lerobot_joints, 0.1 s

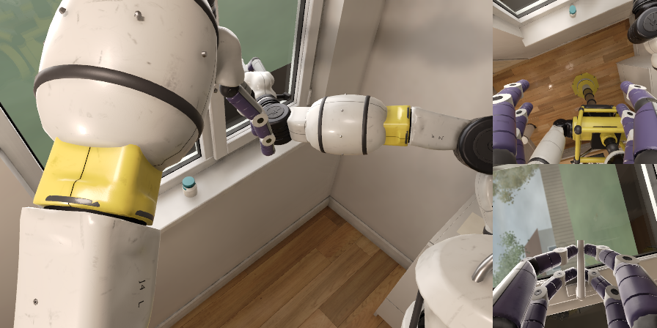R joints 134 2 -127 77 -133 51 115, 1042 22 437, 99 3 -9, -10 18 -98, 9, tips 29 -4 229, 29 31 237, -29 14 234, -29 -5 232. L joints 170 9 -147 59 -14 115 -64, 520 242 616, 1 0 -100, 0 -100 0, 202, tips 29 117 235, 29 -117 234, -29 -117 234, -29 117 234. Torso joints 556. Camera 75 298 1038, 66 -21 -72, -30 -95 0
{"right_j1.pos": 133.6, "right_j2.pos": 2.1, "right_j3.pos": -127.0, "right_j4.pos": 76.9, "right_j5.pos": -132.8, "right_j6.pos": 50.7, "right_j7.pos": 114.9, "right_grip.pos": 5, "right_thumb_x.pos": 29.5, "right_thumb_y.pos": -4.3, "right_thumb_z.pos": 228.5, "right_index_x.pos": 29.5, "right_index_y.pos": 30.6, "right_index_z.pos": 237.3, "right_middle_x.pos": -29.5, "right_middle_y.pos": 13.9, "right_middle_z.pos": 234.1, "right_ring_x.pos": -29.5, "right_ring_y.pos": -5.4, "right_ring_z.pos": 231.7, "left_j1.pos": 169.5, "left_j2.pos": 8.6, "left_j3.pos": -146.5, "left_j4.pos": 59.2, "left_j5.pos": -14.5, "left_j6.pos": 115.4, "left_j7.pos": -64.1, "left_grip.pos": 100, "left_thumb_x.pos": 29.5, "left_thumb_y.pos": 116.8, "left_thumb_z.pos": 234.5, "left_index_x.pos": 29.5, "left_index_y.pos": -116.9, "left_index_z.pos": 234.5, "left_middle_x.pos": -29.5, "left_middle_y.pos": -116.9, "left_middle_z.pos": 234.5, "left_ring_x.pos": -29.5, "left_ring_y.pos": 116.9, "left_ring_z.pos": 234.5, "t1.pos": 556.1}

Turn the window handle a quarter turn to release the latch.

{"right_j1.pos": 135.3, "right_j2.pos": 1.3, "right_j3.pos": -129.1, "right_j4.pos": 77.1, "right_j5.pos": -136.7, "right_j6.pos": 50.8, "right_j7.pos": 111.9, "right_grip.pos": 0, "right_thumb_x.pos": 29.4, "right_thumb_y.pos": 5.5, "right_thumb_z.pos": 223.4, "right_index_x.pos": 29.5, "right_index_y.pos": -18.1, "right_index_z.pos": 216.0, "right_middle_x.pos": -29.5, "right_middle_y.pos": -20.6, "right_middle_z.pos": 216.6, "right_ring_x.pos": -29.5, "right_ring_y.pos": 20.6, "right_ring_z.pos": 216.6, "left_j1.pos": 169.9, "left_j2.pos": 8.8, "left_j3.pos": -146.5, "left_j4.pos": 60.0, "left_j5.pos": -14.4, "left_j6.pos": 115.0, "left_j7.pos": -64.0, "left_grip.pos": 100, "left_thumb_x.pos": 29.5, "left_thumb_y.pos": 116.8, "left_thumb_z.pos": 234.5, "left_index_x.pos": 29.5, "left_index_y.pos": -116.9, "left_index_z.pos": 234.5, "left_middle_x.pos": -29.5, "left_middle_y.pos": -116.9, "left_middle_z.pos": 234.5, "left_ring_x.pos": -29.5, "left_ring_y.pos": 116.9, "left_ring_z.pos": 234.5, "t1.pos": 557.8}
